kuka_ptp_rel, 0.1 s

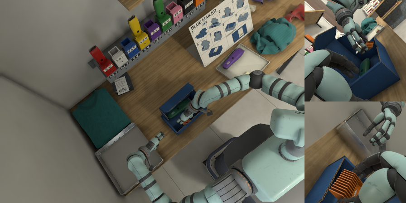R joints 69 11 -61 85 81 -68 7, 422 174 111, 10 6 -99, 3 100 6, 41, tips 13 12 105, 18 66 105, 4 66 105. L joints 7 55 9 94 142 -94 -44, 409 354 120, 13 -40 -91, -28 86 -42, 53, tips 13 -6 105, 18 -72 106, 4 -72 105. Torso joints 259. Base. Camera 146 317 1268, 38 -5 -92, -56 -81 -19

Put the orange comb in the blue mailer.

R: PTP_REL {A1 -0.25, A2 -1.71, A3 0.07, A4 -4.30, A5 0.60, A6 1.48, A7 -3.88}
R: GRIP(26.6)
L: GRIP(53.1)
